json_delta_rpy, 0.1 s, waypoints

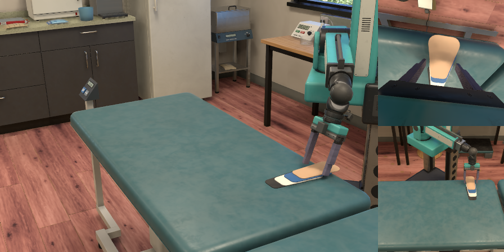R 59 603 27, 24 23 -94, -70 71 0, 96. Camera -41 2218 799, 31 -88 -36, -95 -32 -3

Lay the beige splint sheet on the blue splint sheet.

{"arm": {"position": {"x": -0.1, "y": 0.1, "z": 57.4}, "rotation": {"roll": 0.3, "pitch": -0.1, "yaw": 0.5}}}
